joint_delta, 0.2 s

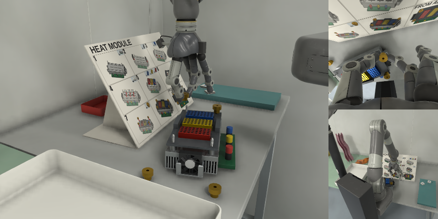R joints -27 30 -14 125 7 31 78, 475 114 118, 0 0 -100, 11 -99 0, 19, tips 0 -22 175, 30 95 176, 0 20 177, -30 95 176. Torso joints 846. Base. Camera -67 699 361, 69 -64 -35, -68 -73 0

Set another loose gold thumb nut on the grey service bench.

R519557496474559468549485t500509496i500500499m500484495r500500500 B500500500
